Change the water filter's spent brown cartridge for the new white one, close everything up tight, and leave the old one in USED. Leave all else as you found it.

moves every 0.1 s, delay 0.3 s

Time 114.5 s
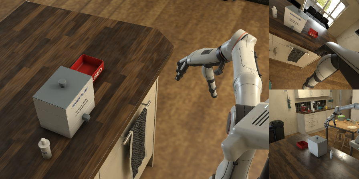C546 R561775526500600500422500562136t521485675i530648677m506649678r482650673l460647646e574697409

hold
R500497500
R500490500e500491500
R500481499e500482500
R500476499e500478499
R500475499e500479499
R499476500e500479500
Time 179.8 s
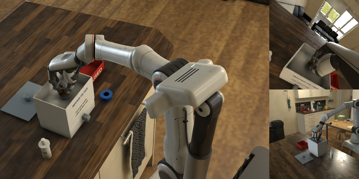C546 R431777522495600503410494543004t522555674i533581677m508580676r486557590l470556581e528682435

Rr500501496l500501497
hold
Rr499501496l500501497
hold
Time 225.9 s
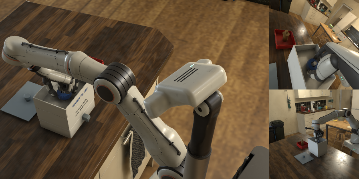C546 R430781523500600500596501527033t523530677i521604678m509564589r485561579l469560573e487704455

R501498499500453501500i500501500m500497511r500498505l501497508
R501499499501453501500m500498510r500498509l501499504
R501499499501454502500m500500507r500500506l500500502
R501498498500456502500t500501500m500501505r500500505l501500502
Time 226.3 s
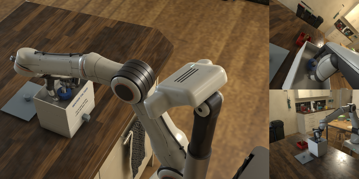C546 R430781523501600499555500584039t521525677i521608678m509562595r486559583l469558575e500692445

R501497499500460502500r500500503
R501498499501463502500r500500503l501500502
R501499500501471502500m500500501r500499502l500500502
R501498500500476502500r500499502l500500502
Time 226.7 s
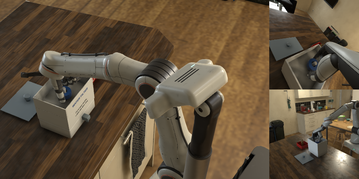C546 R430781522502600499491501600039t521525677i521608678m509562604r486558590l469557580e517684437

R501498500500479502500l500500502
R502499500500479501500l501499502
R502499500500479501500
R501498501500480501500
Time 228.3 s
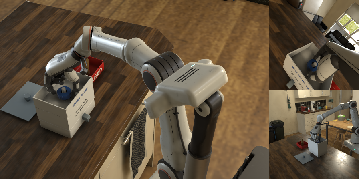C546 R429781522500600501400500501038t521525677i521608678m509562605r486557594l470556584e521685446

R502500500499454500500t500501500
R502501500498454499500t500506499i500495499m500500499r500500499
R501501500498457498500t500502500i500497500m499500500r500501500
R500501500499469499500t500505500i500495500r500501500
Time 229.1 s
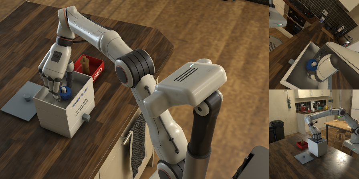C546 R430781523499600501458500409034t521528677i521605678m508562605r486557594l470556584e502705473

R501499500500533500500t502519497i502485497m500499495r500500496l501500496
R501499499500541500500t502521496i502481496r500500496
R501499499501546501500t502522496i502480496m500500495r500500496l501501496
R501499498502548501500t503521496m500500495r500500496l501501496
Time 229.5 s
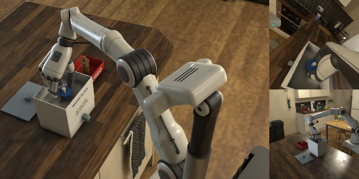C546 R430781523500600500444500417032t521529677i522602678m509562604r486557593l470556583e503703471

R501499498502545501500i502481496r500500496
R501499499502541502500m500500496r500501496l500501497
R501499499502537502500m500500496r500501496l500501497
R501498498502531501500
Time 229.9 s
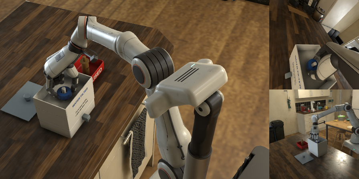C546 R430781523502600499404501471030t520530677i521601678m509561597r486557588l470557578e514691458

R501499498502527500500m500501496r499501496l500501497
R501499498502525500500
R501499498501524500500
R501499498501522500500t504521496m500502498r500502498l500501499
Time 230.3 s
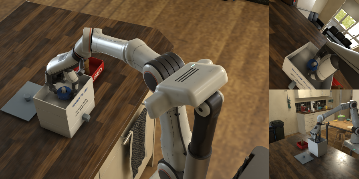C546 R430781523500600499403501523030t520530677i521601678m509561593r486558583l470558575e522685445

R501499498502520500500
R501499498501520500500
R500499498501520500500r499502499
R500499498501520499500
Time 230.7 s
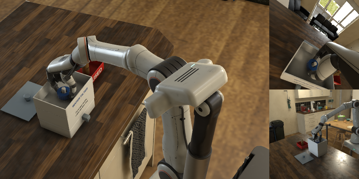C546 R430781523500600499416501555031t520530677i521602678m509563589r486559580l469559573e525683438

R500499497501520499500
R500499497501522500500
R500499498500523500500
R500499498500522499500
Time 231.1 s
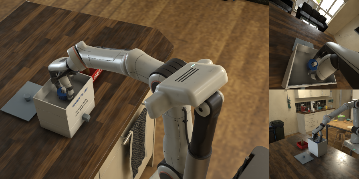C546 R430781523500600499434500575031t520531677i521602678m509564589r485561579l469560572e526682435

R500499498501522499500
R500499498501530499500
R500499498500541499500
R500500498500546499500
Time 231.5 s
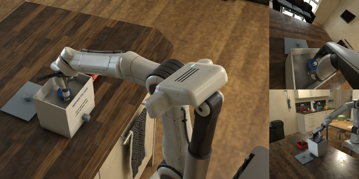C546 R430781523500600499466500594031t520531677i521603678m509564589r485561579l469560572e524683434

R500500499500547499500
R500499499500547498500
R500500499500547498500
R500500499500547499500
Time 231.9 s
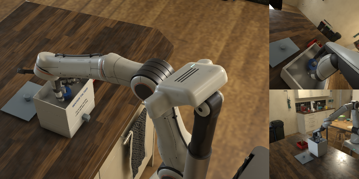C546 R430781523499600500526500597031t521532677i521603678m509564589r485561579l469560572e514685438

R501500499499547499500
R501500499499545499500
R501500499499533499500
R501500499499515499500
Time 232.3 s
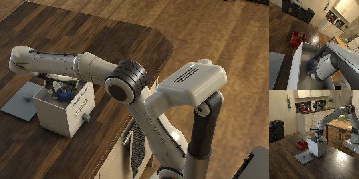C546 R430782523499600501583500556031t522531677i521603678m509564589r485561579l469560572e496695448

R501500499499503500500
hold
Rt501518496
Rt501509498i501490498
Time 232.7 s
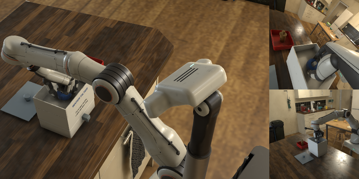C546 R430782522500600501598500520031t522532677i521603678m509564589r485561579l469560572e486705456

R501499499500499500500t499500500i500501500
R501499499500497500500t500499500
R501499499500494500500t500498500i500502500
R501499500500483500500t500498500i500501500
R501499500500467500500t500497500i500503500
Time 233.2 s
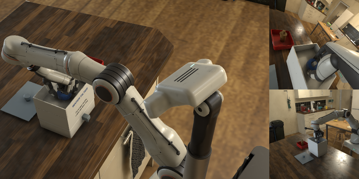C546 R430782522500600500598500521033t522530677i521604678m509564589r485561579l469560572e486705456

R502498499500457500500t499496500i500503500m500498507r500499502l500500503
R502497499500454501500m500497510r500497509l501497507
R501498500500454501500i501500500m500498512r500498506l501498505
R501498500501453501500i500499500m500500509r500499504l501497507
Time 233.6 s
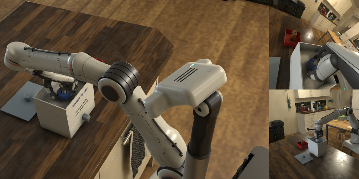C546 R430782522501600499584500554037t522528677i521607678m509564589r485561579l469560572e490700452

R501498500501454502500m500501506r501498505l500500504
R501497499500456502500r501497505l500500502
R501497499500459502500m500500502r500498504l501500502
R501498500501463502500r500500503l501499503
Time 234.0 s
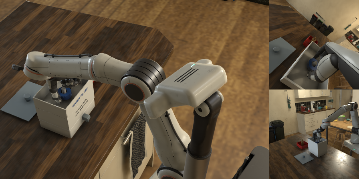C546 R430782523501600499537500593038t521525677i522608678m509561602r485558586l469557579e507688441

R502498500501468502500
R502498500501475502500r500501502
R502498501500479502500
R502498501500479501500
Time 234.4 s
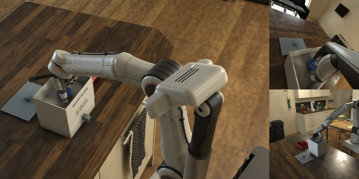C546 R429782522502600499470501595038t521525677i521608678m509562605r486556592l470556583e521683436

R501498501500479501500
R501498501500480501500
R502498501500481501500
R502499501500481501500
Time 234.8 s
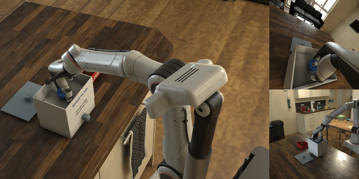C546 R430782522501600500439501580038t521525677i521608678m509562605r486557594l470556584e525682434

R501499501499480501500
R501499501499480501500
R501499501499480501500
R501499500499477501500
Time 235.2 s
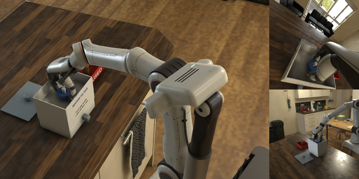C546 R430782522501600501418501558038t521525677i521608678m509562605r486557594l470556584e526683436

R501499501499474501500
R501499501500473501500
R501499500499469500500
R501499500499464500500
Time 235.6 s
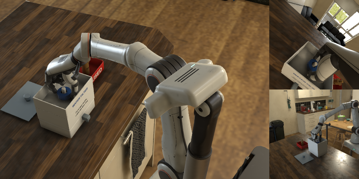C546 R429781522501600500404500528038t521525677i521608678m509562605r486557594l470556584e524684441

R501499501499460500500
R502500501498456500500
R502500500498454499500t500502500i500498500
R502500500498454499500t500505499i500495499m500500499r500501499
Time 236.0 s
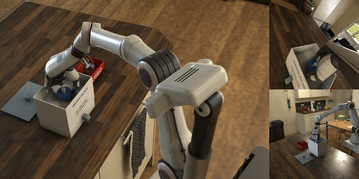C546 R429781522500600502401500485038t521525677i521608678m509562605r486557594l470556584e519687451

R501500500498456499500t500502500i500499500m499500500r500501500
R501500500498463498500t500504500i500496500
R501500499498479498500t500499500i500496500m500500501r500500501
R501499499499495498500t500499500i500495500
